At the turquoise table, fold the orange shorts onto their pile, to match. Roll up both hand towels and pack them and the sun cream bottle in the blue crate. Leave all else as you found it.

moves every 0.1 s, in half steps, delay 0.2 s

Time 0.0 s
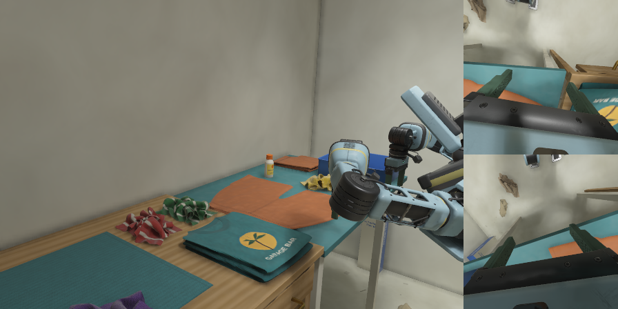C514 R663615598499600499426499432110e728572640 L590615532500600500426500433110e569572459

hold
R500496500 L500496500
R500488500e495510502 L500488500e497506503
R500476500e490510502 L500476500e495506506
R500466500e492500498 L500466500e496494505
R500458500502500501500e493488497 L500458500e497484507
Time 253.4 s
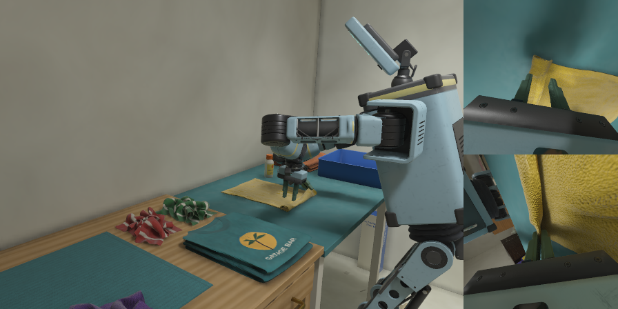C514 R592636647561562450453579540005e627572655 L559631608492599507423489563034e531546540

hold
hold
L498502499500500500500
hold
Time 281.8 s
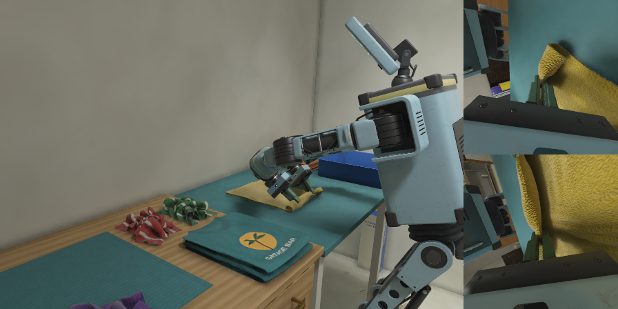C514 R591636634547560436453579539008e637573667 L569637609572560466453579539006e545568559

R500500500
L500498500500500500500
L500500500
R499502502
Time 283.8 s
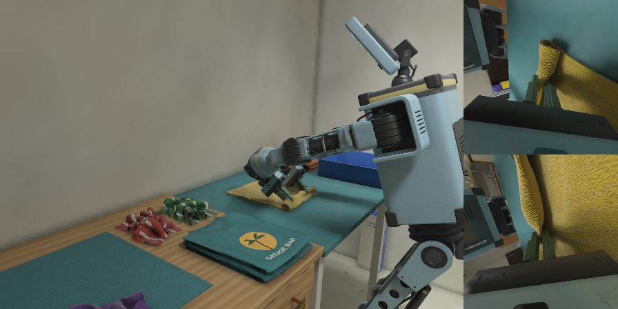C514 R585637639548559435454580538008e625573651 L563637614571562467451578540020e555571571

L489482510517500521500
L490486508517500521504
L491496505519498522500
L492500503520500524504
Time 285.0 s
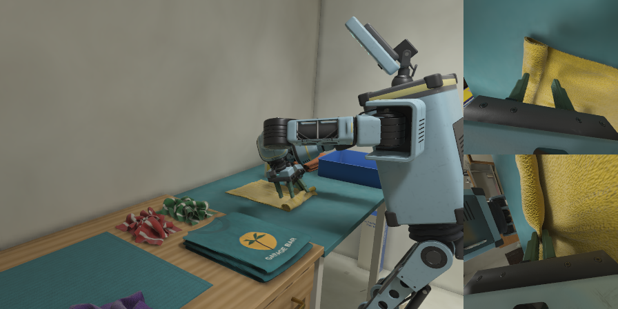C514 R585637639548559435454580538008e625573651 L558633616529596502425521562050e533549546

L506500487521500525500e490472478
Re501500503 L507500485521500525504e492478479
L508502482520500524500
L507498484518500524500
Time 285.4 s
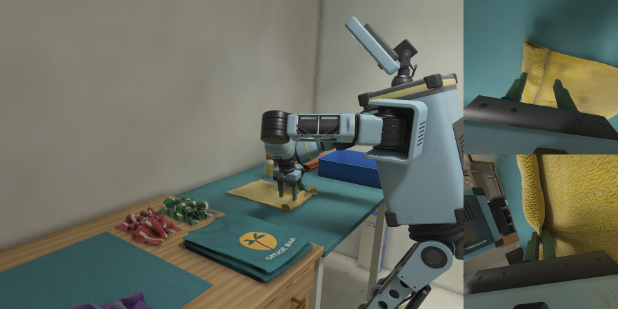C514 R585637639548559435454580538008e625573652 L559633614510598517423497564058e531543540

L508500488511500514500
hold
hold
L497500501500500500500
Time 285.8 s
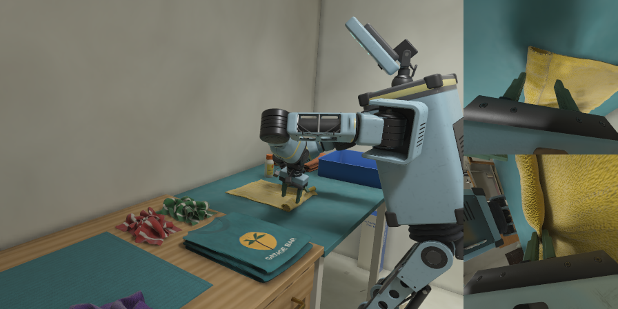C514 R585636639548559435454580538008e625573652 L561633611498596527424480562058e530542536

L501500498501500503497
L508502493508500510500
L516502485517500521497
L515502487521500525500
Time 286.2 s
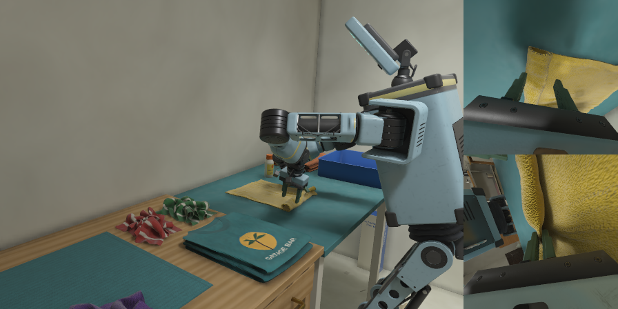C514 R585636639548559435454580538008e625573652 L561633611496596528425479562055e530542536

L510502493521500525500e500526496
L505508498514500517500
L503514499508500510496
L500520500506500507500
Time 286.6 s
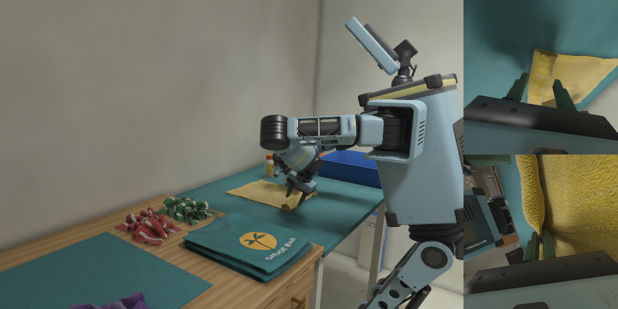C514 R585637638548559435454580538008e625573652 L564634609480588542431456557052e529548534

L500522500505500504492
L497516501500500500500
L496508505497500497492
L493504506495500496500
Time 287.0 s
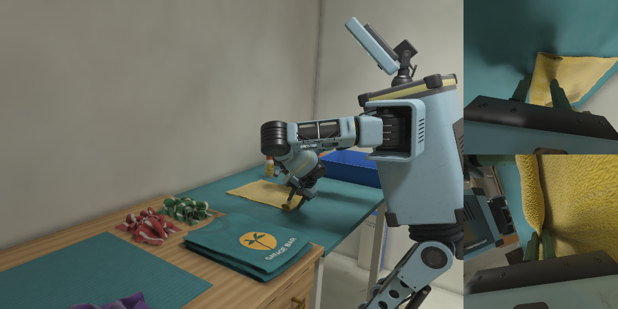C514 R585636639548559435454580538008e625573652 L564638608477586545432453556040e530551534

L492504507496500494491
L493504506494500493500
L493502506491500491493
L493500506492500490500
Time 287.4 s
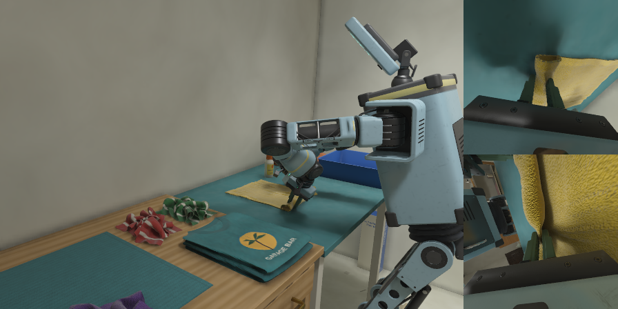C514 R585636639548559435454580538008e625573652 L562639610481589542430458557023e530550535

L495500506492500490493
L497500503493500490500
L497500503494500493495
L497498503496500494500e502486505
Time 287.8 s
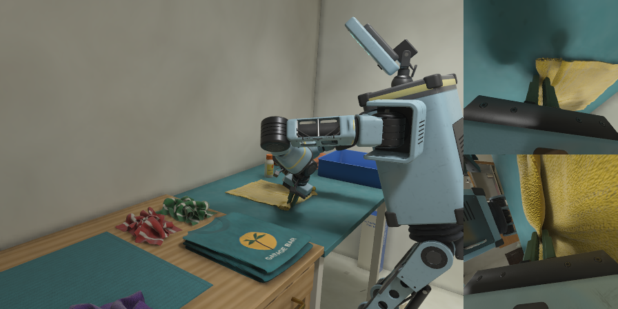C514 R585636639548559435454580538008e625573652 L561639611487592536427466560009e530548536

Re498498495 L497498501497500497500
L498498499499500497500
hold
hold
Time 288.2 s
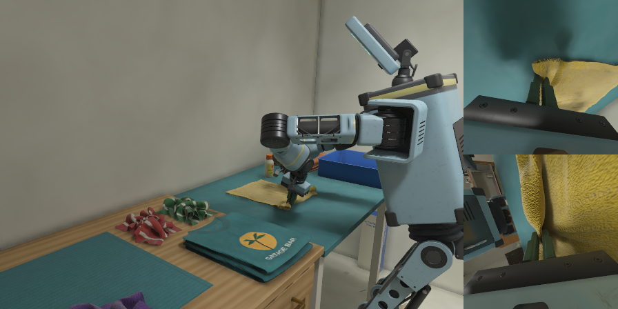C514 R585636638548559435454580538008e625572651 L560639611490593534426470560006e530545537

L500500500
R500500500500500500505
hold
R500500500500500500508
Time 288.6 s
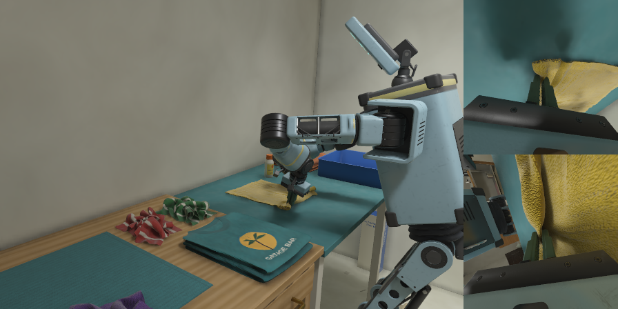C514 R585636639548559435454580538008e625573651 L561639611490594534426470560006e530546537

R497498501
R497496503500500500503
R487488509503500503500
R479478517506500507503
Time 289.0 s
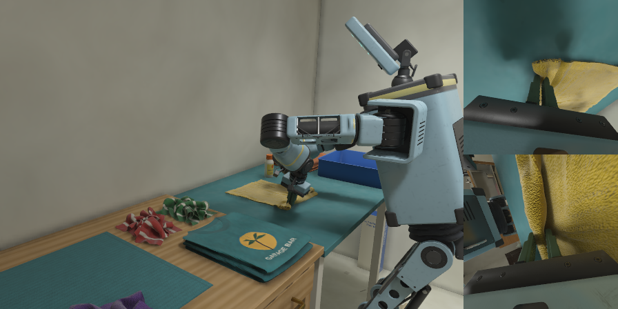C514 R584636639548559435454580538023e624573651 L561639611490594534426470560006e530546537

R478474519506500507500e476480467
R481478518506500507500e479484473
R483484512506500507504e505484522 L500500500
R488492512509500509500e533484572
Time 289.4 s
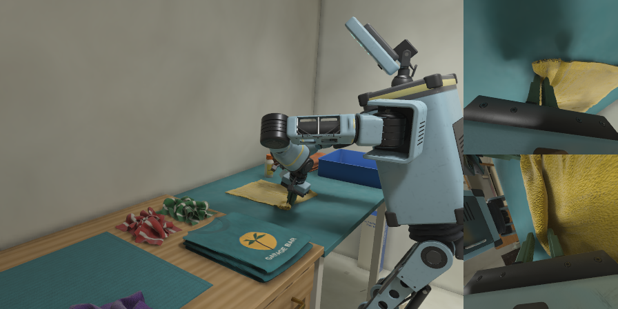C514 R580632642545563437450576541026e620569645 L561639611490594534426470561006e530546537

R498496505509500509500e547486590
R502494501508500510500
R503496499508500510500
R502492501512500517504
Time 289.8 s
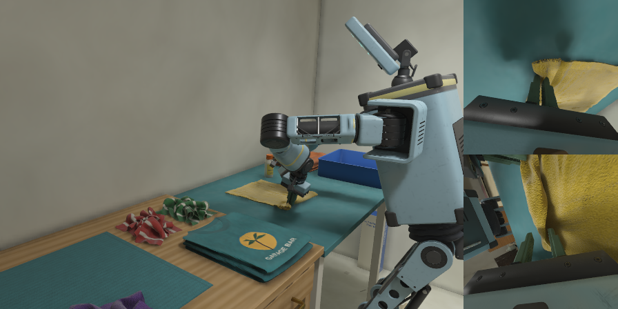C514 R579630644542569441446571546030e625566657 L561639611490594534426470561006e530546537

R506494501517500521500
R512492503521500525504
R513494500521500525500
R514494498521500527504
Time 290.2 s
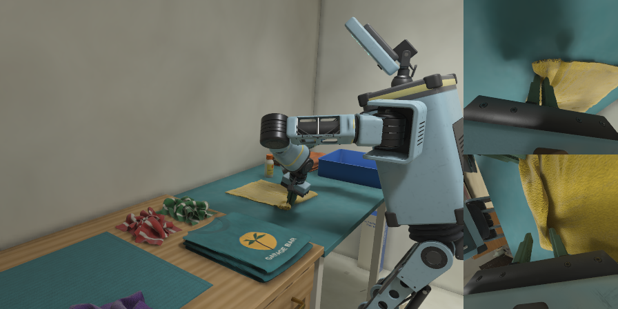C514 R580629644532580449438558553038e635563670 L561639611490593534426470560006e530546537

R515496496521498527500
R514496498523498526504
R512498497523500526500
R511500496521500525500
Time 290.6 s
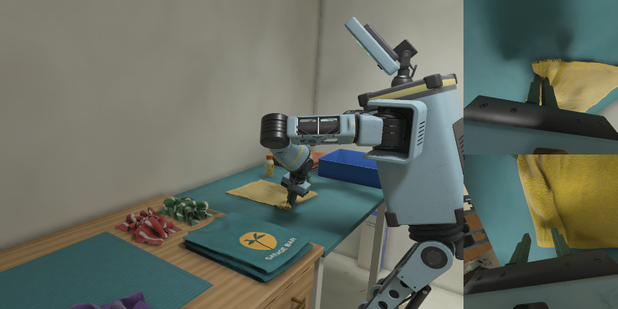C514 R583627644514592463428535560046e647557681 L561639611490593534426470560006e530546537

R509502495521500525500e528478520
R509504495523500526500e526480516
R509504495522500528500e525486513
R510506493522498528503
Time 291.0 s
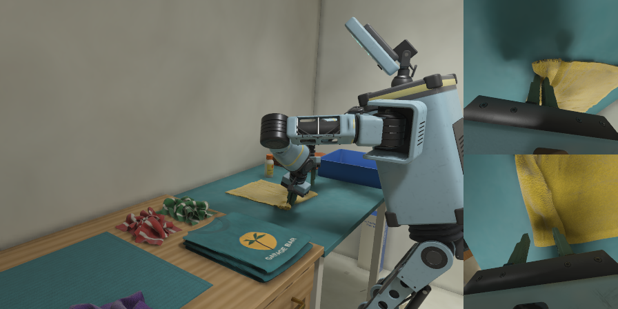C514 R585627643495598479424510564046e654553687 L561639611490594534426470560006e530546537

R509508495523500526500
R510508493521500525500
R510508493521500525500
R508510493523500526503
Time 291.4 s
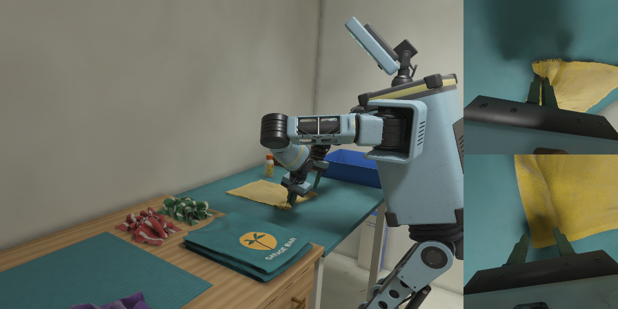C514 R587629642475597496424483563049e658551689 L561639611490594534426470560006e530546537

R509512491523500526500
R507510490519498522500
hold
R500500500503500503500
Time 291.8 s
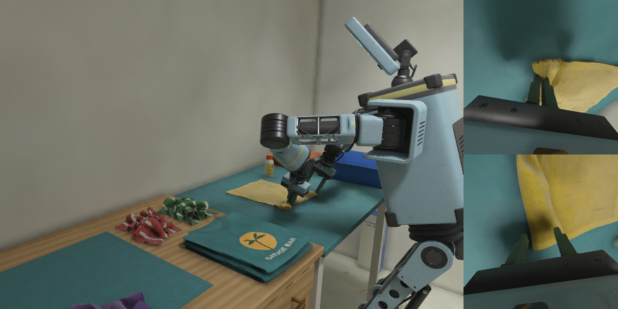C514 R589631639456589511430458558052e661556689 L561639611490594534426470560006e530546537

hold
hold
R497506503492500490495
R493512506483500479491e489480499
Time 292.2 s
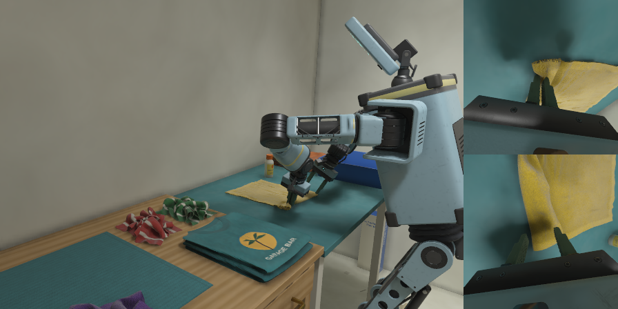C514 R589631639455588512431456557052e661557689 L561639611490594534426470560006e530546537

R492512507480500476500e487478499
R493512506479500475495e488484497
R494512504478500477500e486490496
R493510506480500477500
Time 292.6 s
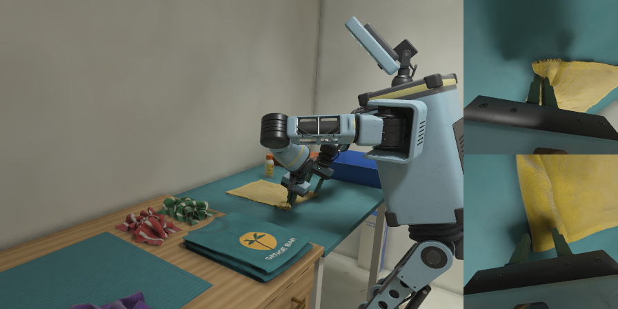C514 R588633640468595502425473561038e659554689 L560639611490593534426470560006e530546537

R497512503486500483500
R497512501492500490500
R500516500494500493500
R500516500494500495500
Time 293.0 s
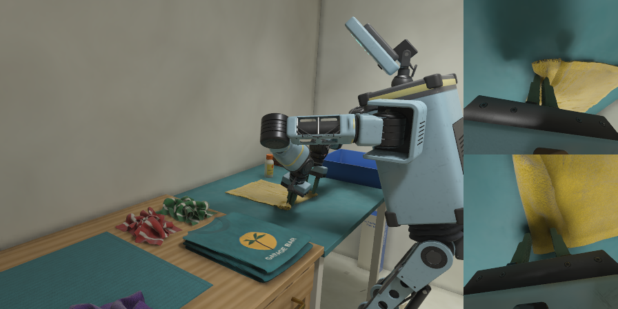C514 R587636641483598489423493563038e656553687 L561639611490594534426470560006e530546537

R500518500494500493500
R500516500494500493500
R500510500
hold
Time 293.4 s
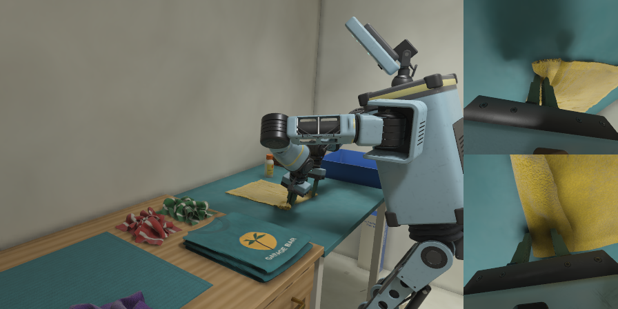C514 R587640641487598485423500563038e655556686 L561639611490594534426470560006e530546537

hold
R500504500500500500493
hold
hold
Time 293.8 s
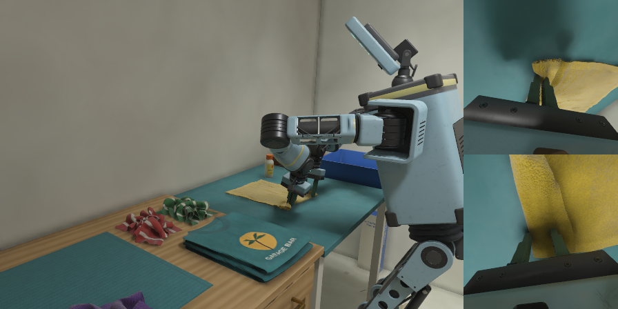C514 R587640641487598485423500564038e655556686 L561639611490593534426470560006e530546537

hold
R503504499498500499494
hold
hold
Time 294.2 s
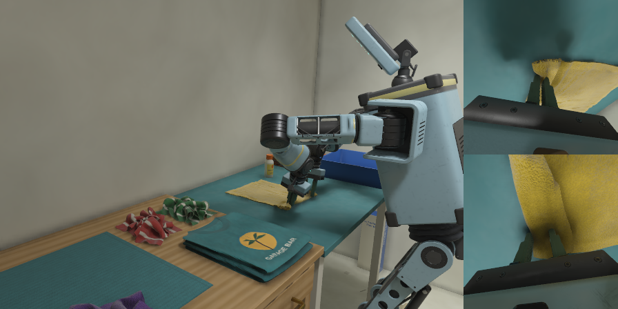C514 R586640641487598485423500563027e655556686 L561639611490594534426470560006e530546537

R502504501501500498493
hold
hold
R503504499500502500493
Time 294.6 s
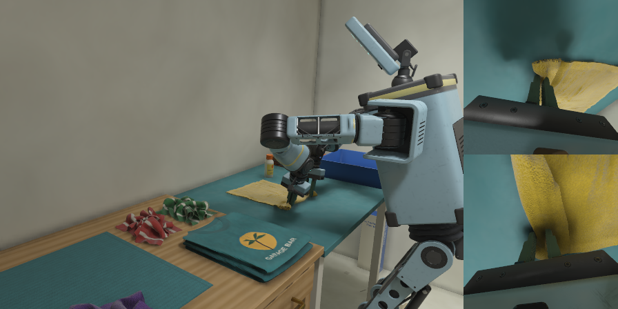C514 R586640641487598485423500563020e655556686 L561639611490594534426470560006e530546537

hold
hold
hold
R502504501501500498494
hold
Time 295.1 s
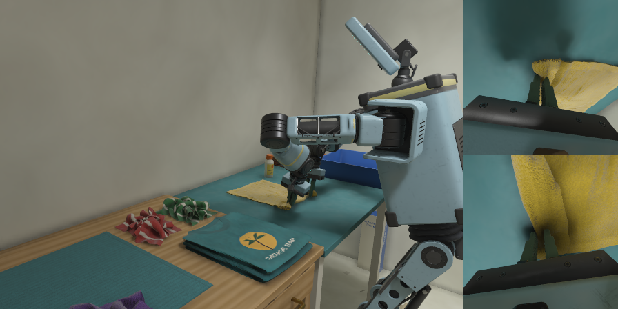C514 R586639641487598485423500564015e655556686 L561639611490593534426470560006e530546537

hold
hold
hold
R502504501500500500500
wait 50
R508492497502500501500 L507496494489500491500
R515482491503500503500 L515490487481500478500
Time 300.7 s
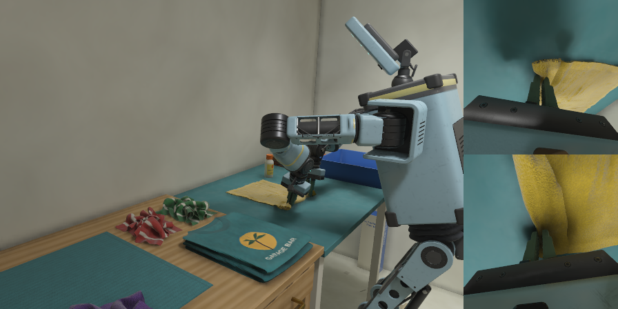C514 R586639641487598485423500564009e655556686 L561639611490593534426470560006e530546537

R518480489505500504500 L518486484479500475500
R521484483505500504495 L521488483479500475500
R524488480500500500500 L526490481483500479500e500486504
R529492476494500493500 L531494477489500486500e500492500
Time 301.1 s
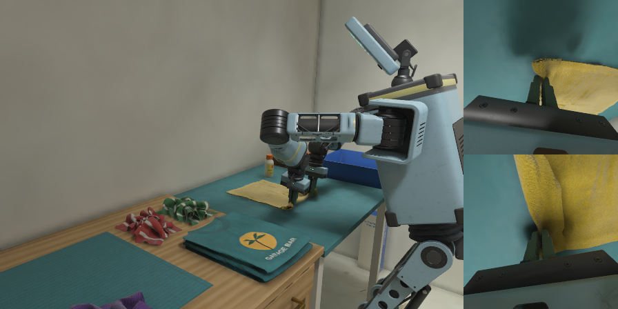C514 R589637639485598487423497564008e657554688 L563637609502597524423486563006e530542538

R533494471492500490500 L535496472490500489500e500498496
R534494469492500490500 L533496471490500489500e499500493
R530498474490500489500 L529496476491502487500e498502495
R522498481490500489500 L522496481491502487500e497502497
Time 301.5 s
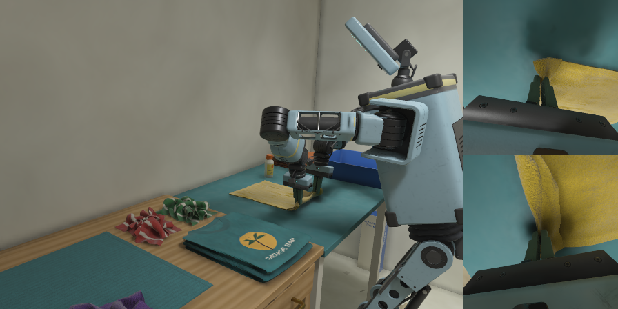C514 R595634634488598484423501564005e658553688 L569635604513598514422501563006e530540538

R513494491487500485500 L511494490489500486500
R506490496485500480500 L505492494484500482500
R500490500483500479500 L501490498483500479500
R497490501483500479500 L499490502483500479500
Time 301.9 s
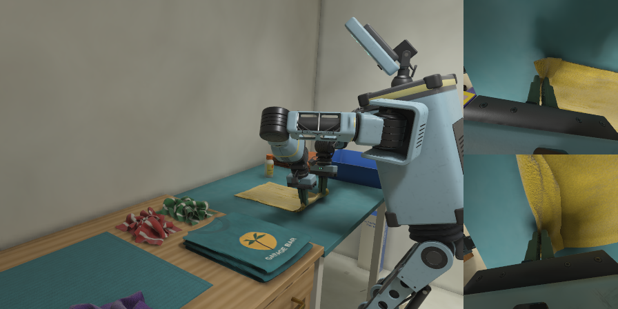C514 R600634630497597477423513563005e659554689 L574634600522597507424513563006e530541537

R494488504481500478500 L496488505481500478500
R490486508481500478500 L492486507481500478500
R483484514483502479500 L485484513483500479500
R477484516484500482500 L482486516484500482500
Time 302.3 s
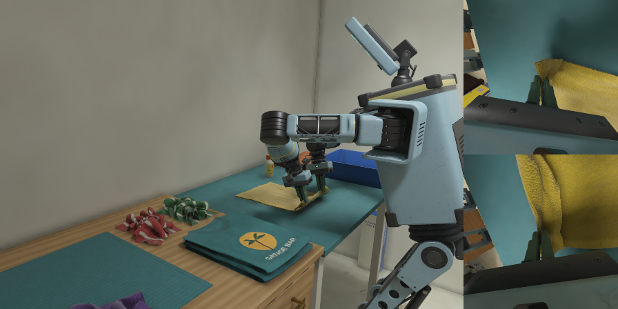C514 R599631631512593465427532560005e656555687 L573632600537593495427533560005e530544538

R485490513490500489500e479500488 L486490511490500489500
hold
hold
hold
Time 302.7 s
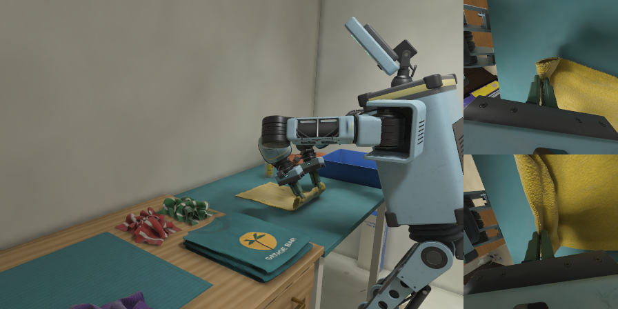C514 R596628634524586455432548556005e652557685 L570629603549586485432548556005e532547542

hold
hold
R497498503491500491500 L497498503493500490500
R494496504484500482500 L494496504486500483500
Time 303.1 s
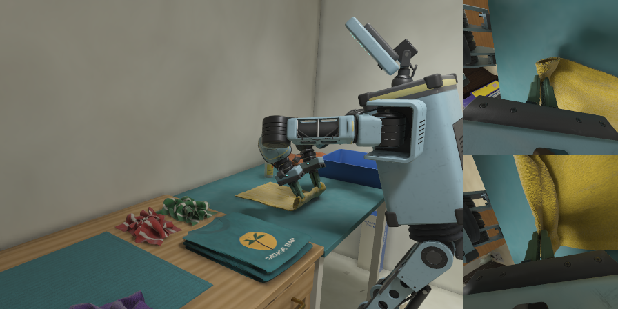C514 R596628634524586455432548556005e652556685 L570629603549586485432548556005e532547542

R491496505481500478500 L492498507481500478500
R490496507483500479500 L491496509481500478500e517522534
R490496507483500479500 L490496508483500479500e519522535
R490498508483500479500 L490496508483500479500e521526536
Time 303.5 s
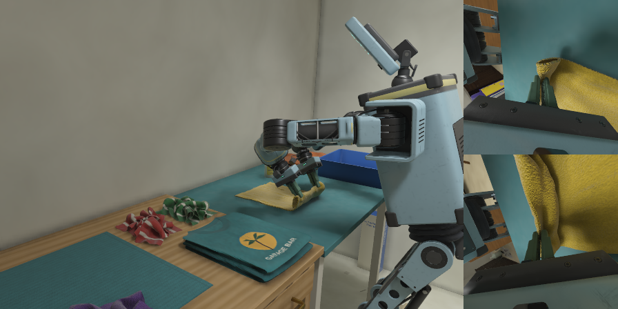C514 R595628635532579448438559552005e648559682 L569628604557579478437559551005e533551546

R489498510483500479500 L490498508483500479500e525530538
R489498510484500482500 L489498510484500482500
R486498511492500490500 L485500513492500490500
R485504513 L485504513
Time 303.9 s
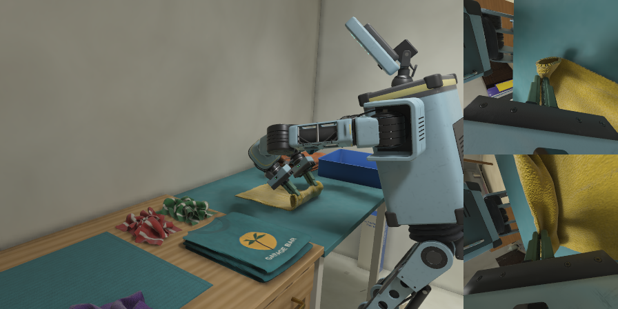C514 R592627637545564438450576542005e639564673 L567628606570564468449575542005e539558556

R483508514502500501500 L483508514
R482510516 L480510515501500503500
R482512516501500503500 L482512516
R484512515501500503500 L484512515503500503500
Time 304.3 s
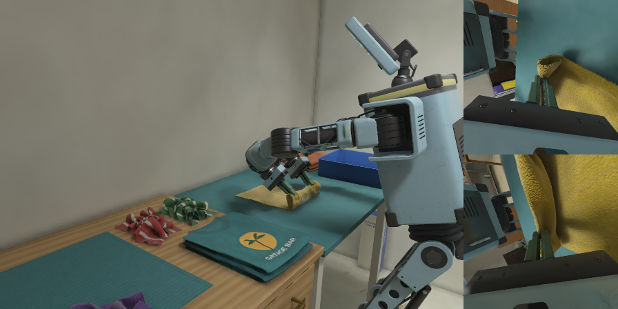C514 R589628639546562436452578541005e636565670 L564628608572561467452578540005e542560559

R486512511505500504500 L488512512505500504500
R488510508506500507500 L487512509506500507500
R490512508507500508500 L490512508506500507500
R491512509507500508500 L491512509506500507500
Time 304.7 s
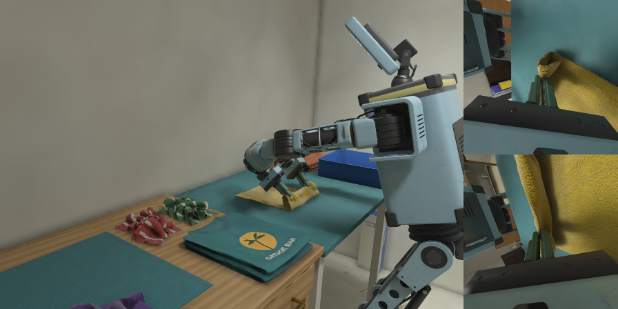C514 R586630642545564437450576542005e632566665 L560631611570564468450576541005e545562563

R492512507506500507500 L492512507507500508500
R493512506506500507500 L493512506507500508500
L495508502
hold
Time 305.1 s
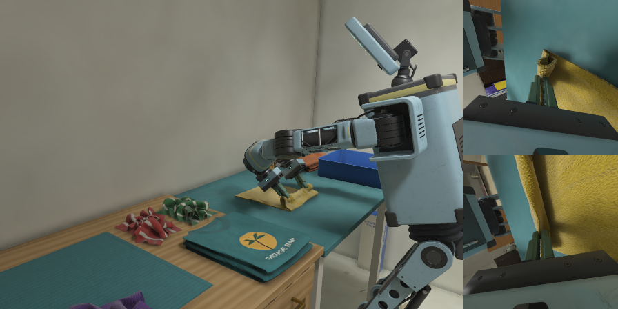C514 R583633644541569440446571545005e632566666 L558634613566569471446571545005e545562563

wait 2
R500500500
hold
L503498499
hold
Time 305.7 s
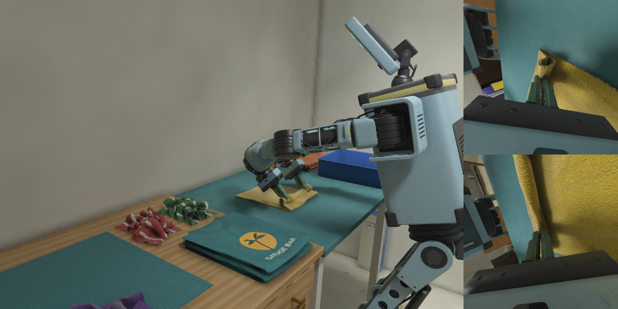C514 R583634644540571442445569546005e632566666 L558635614565571472444569546005e545562563

L500500500
hold
hold
hold
R493502506501500503500 L493502506501500503500
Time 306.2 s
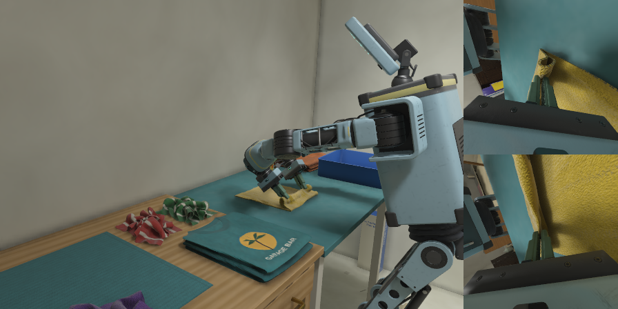C514 R583634644540571442445569546005e632566666 L558634613565571472444569546005e545562562

R489504510503500503500 L486504511
R486506511503500503500 L483506514503500503500
R488508512503500503500 L485508513503500503500
R490508508503500503500 L489506510503500503500
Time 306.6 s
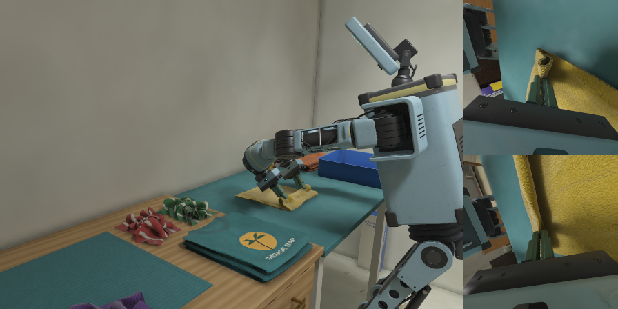C514 R581634645539572442444568547005e631566665 L556635615564571473444568546005e546563564

R491508509505500504500 L490508507503500503500
R492508507 L493508506503500503500
R493508506504500502500 L496508505503500503500
L497506503
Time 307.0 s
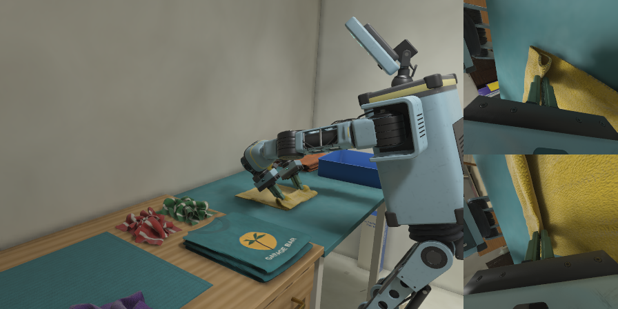C514 R579636647537574444442566549005e629566662 L554637617563574474442566548006e549564567

hold
hold
hold
hold
R507490494497500497500 L504488495497500497500
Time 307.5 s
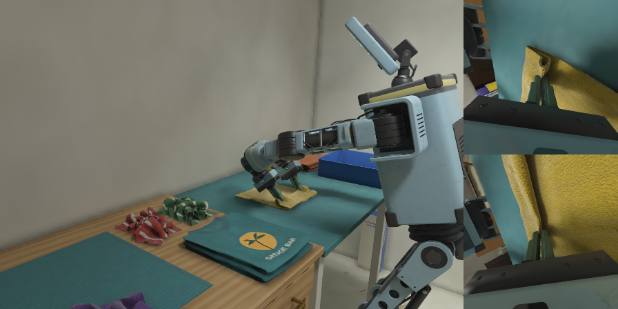C514 R579637648537575445442565549005e628567660 L553637617562575475441565548006e549564567

R515480487493500492500 L511478490494500493500
R520478485491500491500 L515478487492500490500e493490497
R521482483492500490500 L517484486492500490500e498494499
R522488481492500490500 L518488484491500491500e496498494
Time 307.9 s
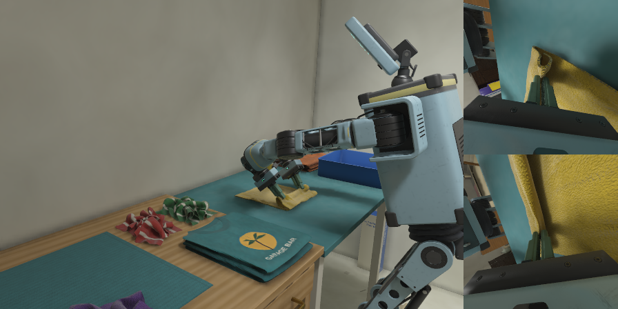C514 R581634646540571442445569547005e630566663 L555634616565571472444569546005e548563566

R523492480493500492500 L519490482493500492500e491498487
R525498479494500493500 L522498481493500490500
R524496480494500493500 L520496485494500493500
R519498482493500492500 L517498488494500493500
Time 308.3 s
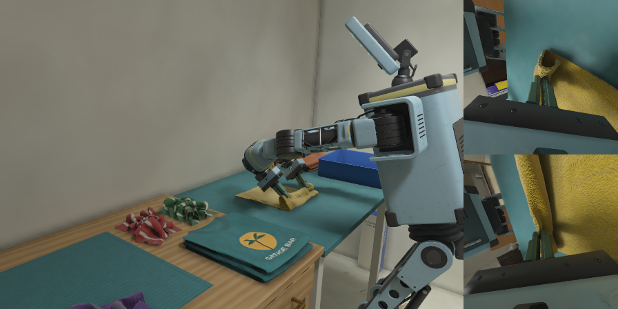C514 R586632642544566439449574543005e632567665 L559633612569566469448574542005e547563565

R514500489493500492500 L510498492494500493500
R507504494 L506504496494500493500
R503508497497500497500 L503508499
R502512501497500497500 L500514500497500497500
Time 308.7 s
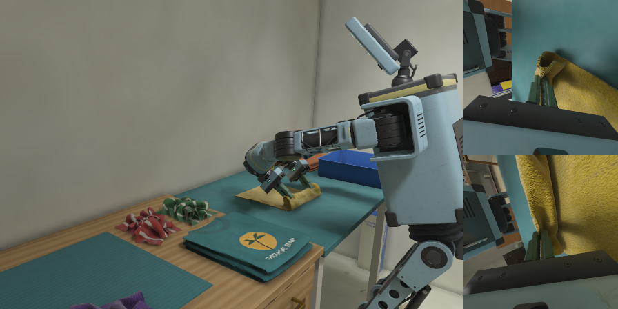C514 R589632639547561436453578540005e635568667 L562632610572561466452578539005e546564563

R500514500497500497500 L497516501
R497516501 L497516503
R497514503502500501500 L496512505502500501500
R496510505503500503500 L494510504503500503500
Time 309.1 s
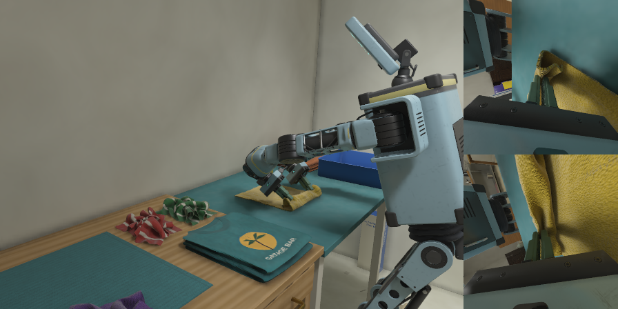C514 R589634639548559435454580539005e633570665 L562635610573559466454580538005e550567566

R495508506503500503500 L494510504
L497506503
R499504502
L497500501
